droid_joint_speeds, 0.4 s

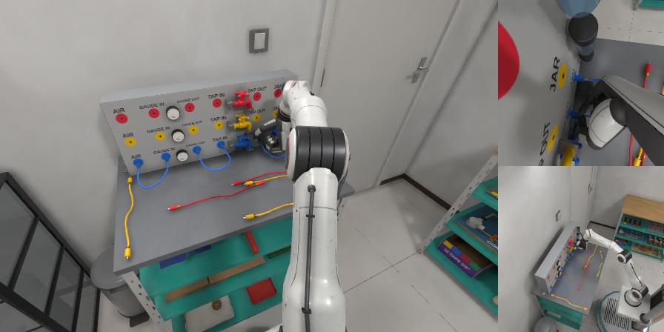R joints 29 40 62 -3 78 60, 777 -246 44, 51 65 -57, -11 -60 -79, 0, tips 21 54 154, 26 77 155, 9 62 91, -14 58 81, -31 58 73. Torso joints 357. Base. Head -23 38. Camera 19 121 586, 72 -31 -62, -40 -92 0

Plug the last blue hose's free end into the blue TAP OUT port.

[0.00, 0.01, -0.02, 0.00, 0.01, 0.00, 1.00, 0.000, 0.000, 0.000, 0.000, 0.000, 0.000, 0.000, 0.003, -0.006, -0.001, 0.003, -0.001, -0.002, 0.003, -0.003, 0.000, 0.000, 0.000, 0.000, 0.00, 0.00]
